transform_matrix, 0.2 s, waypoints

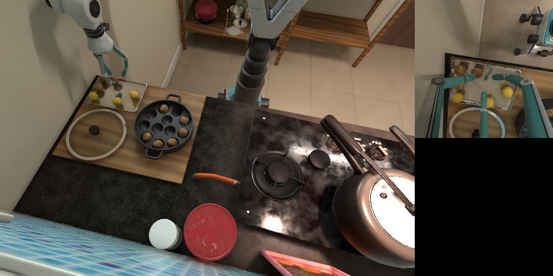R 335 -605 84, 0 -4 -100, 44 90 -4, 47, tips 0 -30 199, 26 15 200, -25 15 199. Base. Camera 909 -160 759, -46 -4 -89, -13 99 2
matrix: -0.898 0.441 -0.005 0.335 0.440 0.897 -0.044 -0.605 -0.015 -0.042 -0.999 0.084; gripper: 0.047; thumb: 0.000 -0.030 0.199; index: 0.026 0.015 0.200; middle: -0.025 0.015 0.199
base: 0.000 0.000 0.000

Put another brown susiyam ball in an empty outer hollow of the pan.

matrix: -0.890 0.456 -0.003 0.324 0.456 0.888 -0.055 -0.627 -0.022 -0.050 -0.998 0.075; index: 0.026 0.015 0.199; middle: -0.026 0.015 0.199
